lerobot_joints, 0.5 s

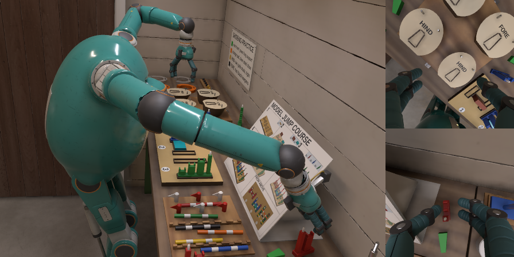R joints 65 95 -73 65 131 -49 45, 523 -622 122, 54 15 -83, 28 -96 1, 27, tips 0 -23 146, 12 22 147, -12 22 147. L joints 82 103 -61 132 -72 87 5, 314 332 190, 1 0 -100, 70 -71 1, 94, tips 0 56 146, 12 -55 147, -12 -55 147. Torso joints 478. Base. Camera 59 -1272 685, 18 89 -42, 98 -16 9
{"right_j1.pos": 64.7, "right_j2.pos": 95.5, "right_j3.pos": -73.1, "right_j4.pos": 64.5, "right_j5.pos": 131.4, "right_j6.pos": -49.3, "right_j7.pos": 45.5, "right_grip.pos": 22, "right_thumb_x.pos": 0.0, "right_thumb_y.pos": -22.8, "right_thumb_z.pos": 145.5, "right_index_x.pos": 11.5, "right_index_y.pos": 21.8, "right_index_z.pos": 146.9, "right_middle_x.pos": -11.5, "right_middle_y.pos": 21.8, "right_middle_z.pos": 146.8, "left_j1.pos": 82.1, "left_j2.pos": 103.3, "left_j3.pos": -60.8, "left_j4.pos": 132.1, "left_j5.pos": -71.8, "left_j6.pos": 86.6, "left_j7.pos": 4.5, "left_grip.pos": 74, "left_thumb_x.pos": 0.0, "left_thumb_y.pos": 55.7, "left_thumb_z.pos": 145.6, "left_index_x.pos": 11.5, "left_index_y.pos": -54.6, "left_index_z.pos": 146.9, "left_middle_x.pos": -11.5, "left_middle_y.pos": -55.5, "left_middle_z.pos": 146.8, "t1.pos": 478.1, "forward.pos": 0.0, "left.pos": 0.0, "turn_left.pos": 0.0}

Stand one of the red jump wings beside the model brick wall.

{"right_j1.pos": 49.2, "right_j2.pos": 92.1, "right_j3.pos": -64.0, "right_j4.pos": 59.0, "right_j5.pos": 154.0, "right_j6.pos": -49.3, "right_j7.pos": 27.5, "right_grip.pos": 22, "right_thumb_x.pos": 0.0, "right_thumb_y.pos": -22.9, "right_thumb_z.pos": 145.5, "right_index_x.pos": 11.5, "right_index_y.pos": 21.9, "right_index_z.pos": 146.8, "right_middle_x.pos": -11.5, "right_middle_y.pos": 21.9, "right_middle_z.pos": 146.8, "left_j1.pos": 82.1, "left_j2.pos": 103.2, "left_j3.pos": -60.8, "left_j4.pos": 131.9, "left_j5.pos": -71.8, "left_j6.pos": 86.6, "left_j7.pos": 4.4, "left_grip.pos": 74, "left_thumb_x.pos": 0.0, "left_thumb_y.pos": 55.9, "left_thumb_z.pos": 145.6, "left_index_x.pos": 11.5, "left_index_y.pos": -54.3, "left_index_z.pos": 146.5, "left_middle_x.pos": -11.5, "left_middle_y.pos": -55.1, "left_middle_z.pos": 146.8, "t1.pos": 478.1, "forward.pos": 0.0, "left.pos": 0.1, "turn_left.pos": 0.0}
